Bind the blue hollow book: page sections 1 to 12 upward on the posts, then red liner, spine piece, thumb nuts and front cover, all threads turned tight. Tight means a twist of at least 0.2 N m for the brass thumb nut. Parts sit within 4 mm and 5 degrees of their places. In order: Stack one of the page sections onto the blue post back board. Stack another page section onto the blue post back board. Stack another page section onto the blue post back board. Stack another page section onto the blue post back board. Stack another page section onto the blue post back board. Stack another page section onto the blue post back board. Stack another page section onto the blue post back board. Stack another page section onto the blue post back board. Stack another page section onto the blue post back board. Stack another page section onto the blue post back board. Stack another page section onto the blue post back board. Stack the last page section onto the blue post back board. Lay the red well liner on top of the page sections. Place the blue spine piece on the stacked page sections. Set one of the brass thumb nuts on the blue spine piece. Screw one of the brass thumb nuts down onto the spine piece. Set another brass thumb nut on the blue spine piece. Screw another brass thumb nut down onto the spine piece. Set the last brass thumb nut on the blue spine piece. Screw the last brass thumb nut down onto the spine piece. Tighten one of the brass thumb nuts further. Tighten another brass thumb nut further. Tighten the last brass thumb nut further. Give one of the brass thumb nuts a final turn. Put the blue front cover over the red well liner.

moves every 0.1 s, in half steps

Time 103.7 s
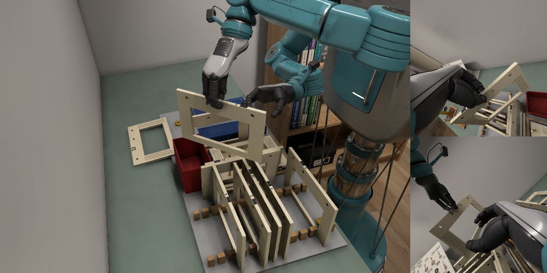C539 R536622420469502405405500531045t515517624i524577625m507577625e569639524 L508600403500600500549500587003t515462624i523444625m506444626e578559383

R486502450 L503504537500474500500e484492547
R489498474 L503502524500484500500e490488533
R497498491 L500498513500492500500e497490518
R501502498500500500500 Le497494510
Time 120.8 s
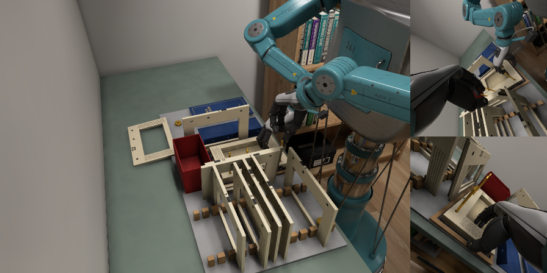C539 R553678451497600495404496473044t514517624i524577625m506576626e547616524 L548631411484598492544500410015t515468625i524438625m507438625e615577343

R500466500 L511528533498532506500
R499442502 L508534523499524504500
R498422501e480464498 L506538514499514502500
R500406500e477456493 L502538507500506500500
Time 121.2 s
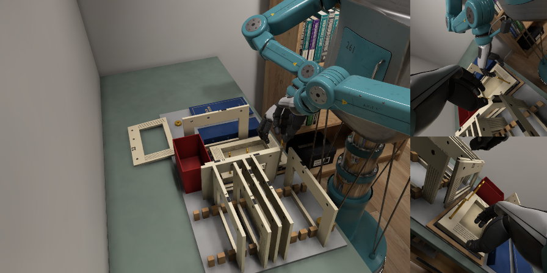C539 R553669451497600495404496473045t515517624i524577625m506577626e544612525 L550637416480598494528500404015t515468625i524438625m507438625e612580344

R501398498e478454489 L501536502
R501396498e481454488 L500526500
R498398499e476438489 L500514500
R494406505500498500500e475416492
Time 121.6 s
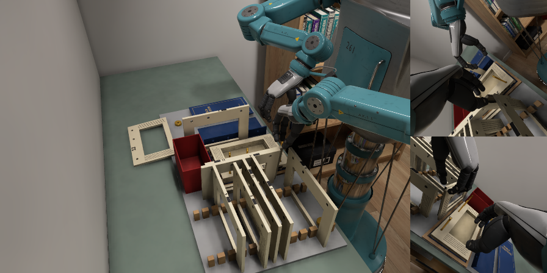C539 R552645451497600495404496473045t515517624i524577625m506577626e540601522 L550644417480598495527500404015t515468625i524438625m507438625e612583345

R488418513502496501500e477408508
R470438529502492499500e484428545
R452456546502488499500e493452584 L500500500
R440466561502484499500e504466612
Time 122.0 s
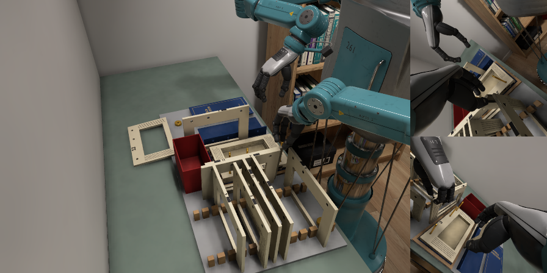C539 R547631457498600496406496467045t515517624i524577625m506577626e536585531 L550644417480598495527500404015t515468625i524438625m507438625e612583345

R433466568502482499500e515472622
R429464568502480499500e526482621
R429466568502480499500
R429466568502482499500
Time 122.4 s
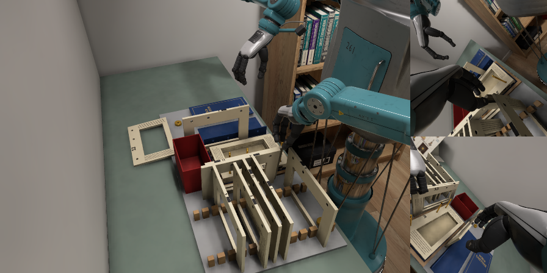C539 R532624471499600497411498454045t515517624i524577625m506577626e541581556 L550644417480598495527500404015t515468625i524438625m507438625e612583345

R429464568502482501500
R431464569502480501500
R431466569502480499500
R432466565502482499500
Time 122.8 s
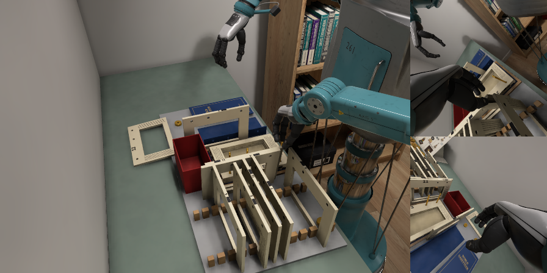C539 R519617484500600499418499443045t515517624i524577625m506577626e550577573 L550644417480598495527500404015t515468625i524438625m507438625e612583345

R438470560502484501500
R454476547502488501500
R472486529502492501500
R486494512
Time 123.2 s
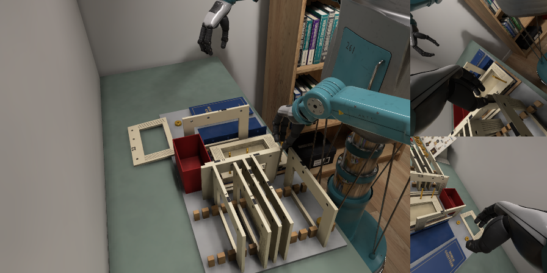C539 R508611496500600500424500435045t515517624i524577625m506577626e555576578 L550644417480598495527500404015t515468625i524438625m507438625e612583345

hold
hold
hold
R500500500 L500504500
L500508500500502500500
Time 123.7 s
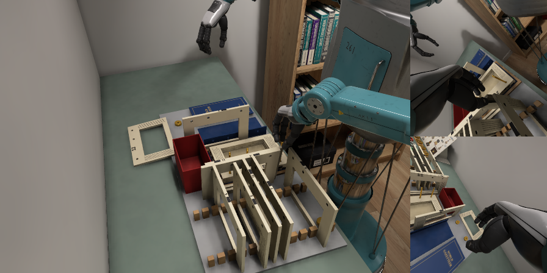C539 R507611497500600500424500434045t515517624i524577625m506577626e555576578 L550644417480598495527500404015t515468625i524438625m507438625e612583345

L500512500
L500514500
L500516500498500501500
L500516500e495500503
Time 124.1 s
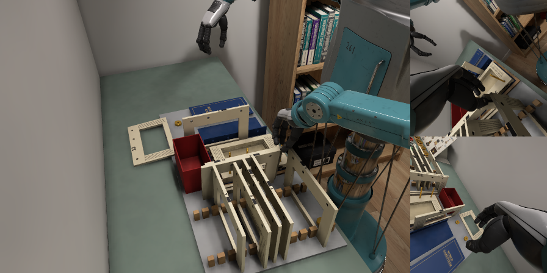C539 R507611497500600500424500435045t515517624i524577625m506577626e555576578 L550647417480598494526500403015t515468625i524438625m507438625e611585345

L500512500e498498501
L499508502
L498504506
L498500508
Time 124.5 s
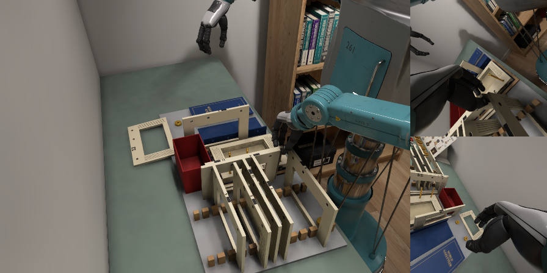C539 R507611497500600500424500435045t515517624i524577625m506577626e555576578 L550649417480598494526499403015t515468625i524438625m507438625e610585345

L497498510
L497498510500502500500
L497500510
L497500510
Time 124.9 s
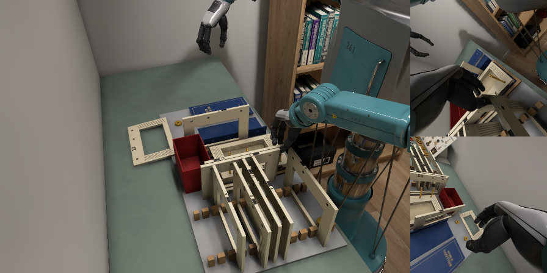C539 R507611497500600500424500435045t515517624i524577625m506577626e555576578 L549649419480598494525499403015t515469625i524438625m507438625e609585346

L499500510
L500500508
L498500508
L498498508
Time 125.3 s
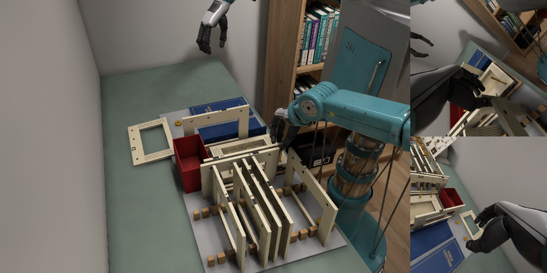C539 R507611497500600500424500435045t515517624i524577625m506577626e555576578 L549649421480598494525499403015t515469625i524438625m507438625e607585347

L498498506
L499500504
L499500502
hold
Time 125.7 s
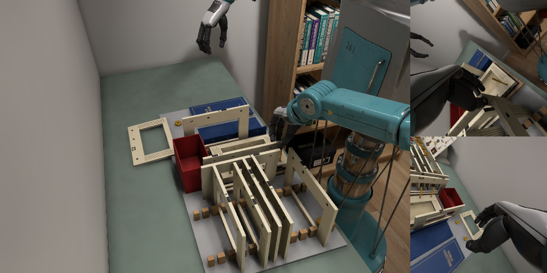C539 R507611497500600500424500435045t515517624i524577625m506577626e555576578 L549649422480598494525499403015t515469625i524438625m507438625e607585348

hold
hold
hold
hold
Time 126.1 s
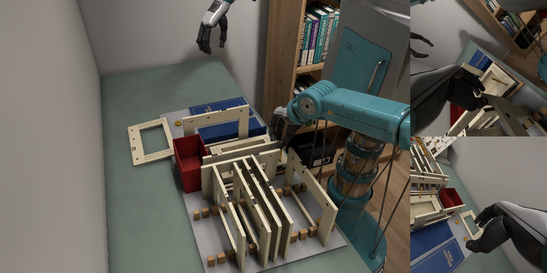C539 R507611497500600500424500435045t515517624i524577625m506577626e555576578 L549649422480598494525499403015t515469625i524438625m507438625e607585348

hold
hold
hold
hold
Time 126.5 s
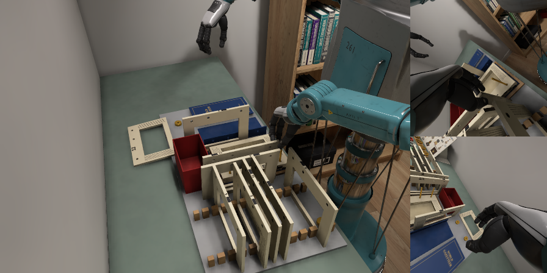C539 R507611497500600500424500435045t515517624i524577625m506577626e555576578 L549649422480598494525499403015t515469625i524438625m507438625e607585348

L500494500
L500488500
L500482500
L500478500
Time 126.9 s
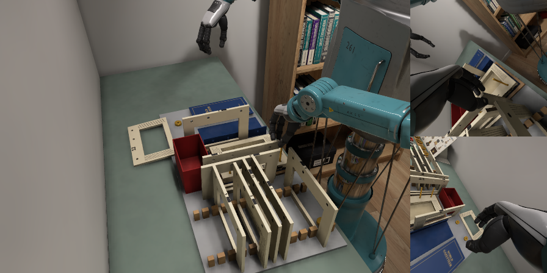C539 R507611497500600500424500435045t515517624i524577625m506577626e555576578 L549647422480598494525499403015t515469625i524438625m507438625e607584347

L500480500
L498482499
L491472495502500499500
L480458490503500497500t500501500i500499500m500499500
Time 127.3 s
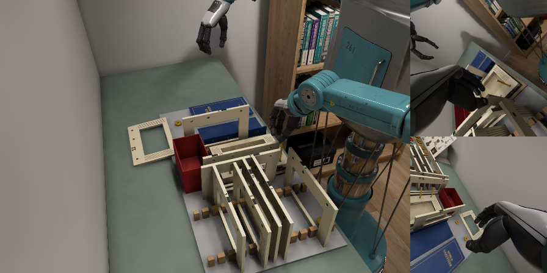C539 R507611497500600500424500435045t515517624i524577625m506577626e555576578 L548641422480598494525500403015t515469625i524438625m507438625e607582347

L457464476506498494500
L434480463509500490500
L417492452512500489500e469506520
L407496449512500489500
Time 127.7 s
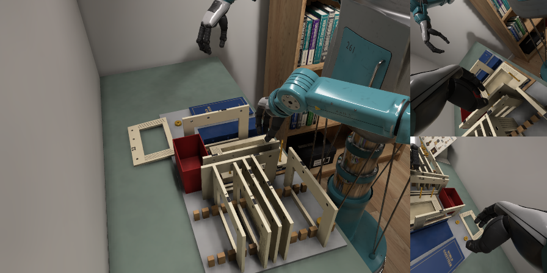C539 R507611497500600500424500435045t515517624i524577625m506577626e555576578 L538636416485599499526503403017t515469625i524438625m507437625e603582350

L405496448512500489500
L409500449512500489500
L422510455511500491500
L440522465509500492500
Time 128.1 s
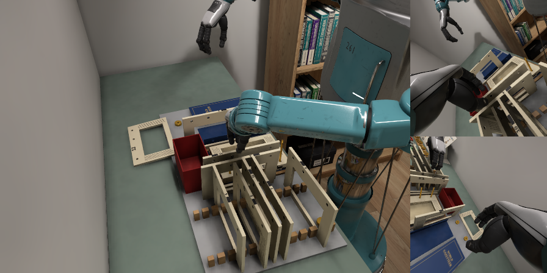C539 R507611497500600500424500435045t515517624i524577625m506577626e555576578 L517636405495599510526511404017t515469625i524438625m507437625e591586360

L463534476
L485538489
L495530496
L499518498
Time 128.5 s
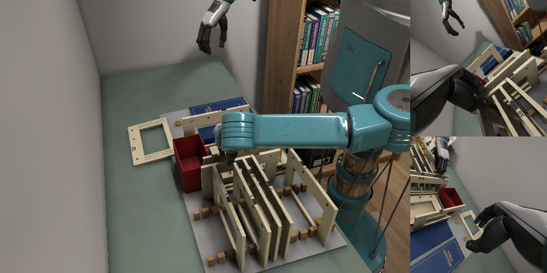C539 R507611497500600500424500435045t515517624i524577625m506577626e555576578 L512643402497599512526512404017t515469625i524438625m507437625e586590367

hold
hold
hold
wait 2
L501504502
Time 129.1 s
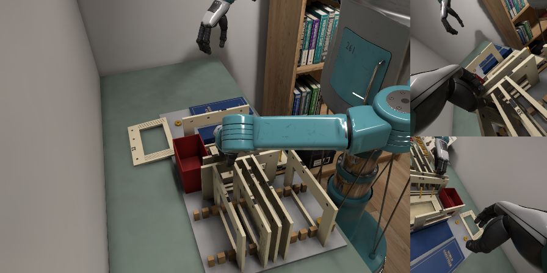C539 R507611497500600500424500435045t515517624i524577625m506577626e555576578 L512644402496599511526512404017t515469625i524438625m507437625e586591367

L501510502
L503514503
L503516503501500498500
L501516502e501500504
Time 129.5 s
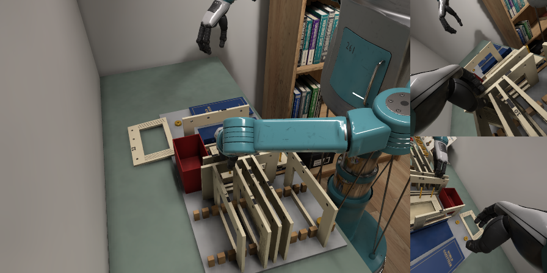C539 R507611497500600500424500435045t515517624i524577625m506577626e555576578 L513647403497599512526512404017t515469625i524438625m507437625e587592367

L501514502t500496500i500502500m500503500
L499512502t500494500i500504500m500505500
L499512502i500505500m500506500
L499506502t500495500i500499500m500500499
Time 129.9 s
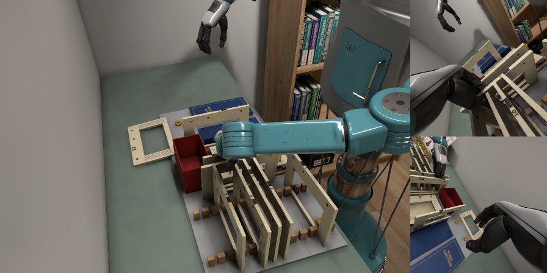C539 R507611497500600500424500435045t515517624i524577625m506577626e555576578 L513649404497599512526512404010t515465625i524440626m507440626e586593368

L499504502t500495500
L499502504t500495500
L498500506t500495500
Lt500496498i500503499m499503499
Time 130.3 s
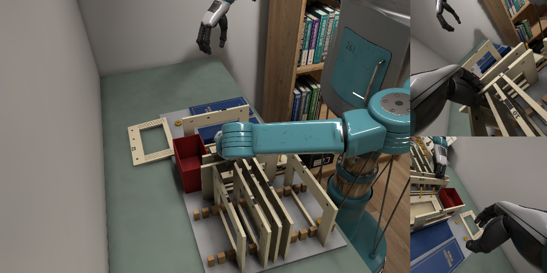C539 R507611497500600500424500435045t515517624i524577625m506577626e555576578 L512650404497599512526512404007t515460625i524438625m507438625e586593368

Lt501490496i499507498m499506498
Lt502485493i498510497m499510496
L500498500t502484493
Lm500508497
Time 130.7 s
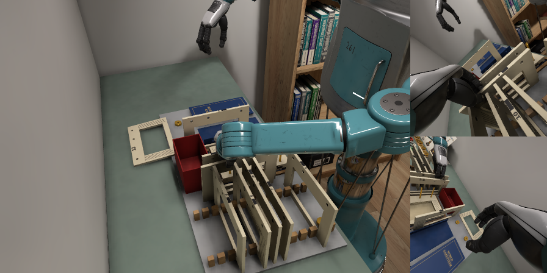C539 R507611497500600500424500435045t515517624i524577625m506577626e555576578 L512650404497599512526512404003t515458624i523440625m506441624e586593368

L500496500
L500490500
L500488500t501485494
L499488502498500499500
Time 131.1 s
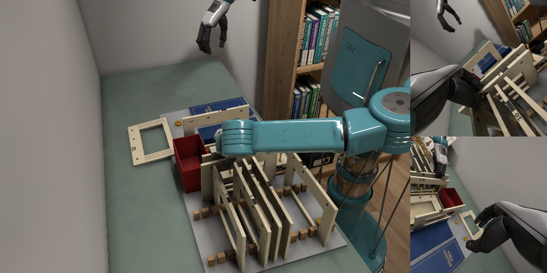C539 R507611497500600500424500435045t515517624i524577625m506577626e555576578 L512648404497599512526512404003t516458624i523440625m507441625e586592368

L499490504494500498500
L498492506490500497500
L498492506489500497500
L498492506489500497500
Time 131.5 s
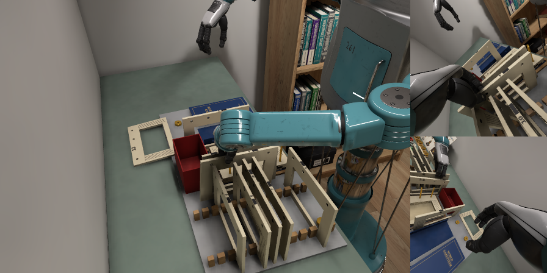C539 R507611497500600500424500435045t515517624i524577625m506577626e555576578 L512647405499600506526506404003t515458624i523440625m507441625e585590368

L498492506490500497500
L499494504494500498500
L499496502496500499500
hold
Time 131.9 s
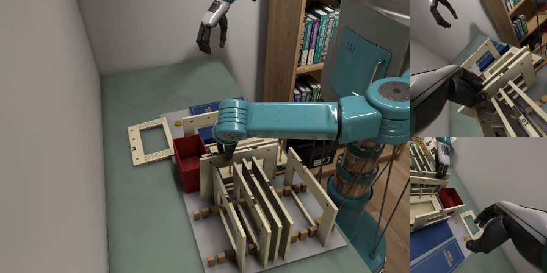C539 R507611497500600500424500435045t515517624i524577625m506577626e555576578 L512645406500600500527500404003t515458624i523440625m507441624e584588369

hold
hold
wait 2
R504500495497502497500 L499488502
R509502490492504493500 L501476502
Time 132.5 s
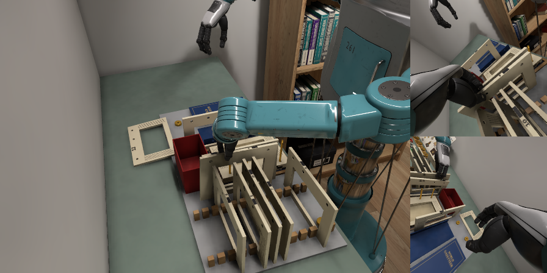C539 R507611496501600498424500435045t515517624i524577625m506577626e555576578 L512644406500600500526500404003t515458624i523440625m507441624e584588369

R517506480485506487500 L499460502
R523508473478510483500 L499450502
R524508468475512480500e505504506 L500438500e500464494
R527510466473514479500 L502430501e500458494
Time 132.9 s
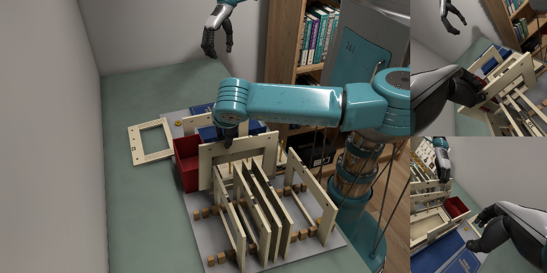C539 R512612490512598484420500440045t515517624i524577625m506577626e555577578 L512635406500600500526500404003t515458624i523440625m507441624e584582368

R529508467470514481500 L500418500
R531510468470514481500 L499410502
R529510467470514481500 L499406502
R529510465470514482500 L500408500t500485494
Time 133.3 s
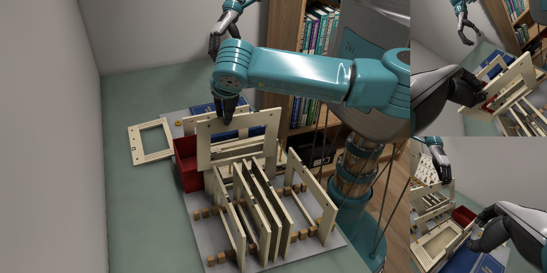C539 R519614481523588460413500450045t515517624i524577625m506577626e557580580 L512614406500600500526500404003t515458624i523440625m507441624e584573368

R529512465469512484500 L501410502e494454513
R529512467469512484500 L501418509501504498500e494456521
R529512467467514484500 L505444525503510497500e486470527
R529512465467514484500 L509476540506518494500e486488527
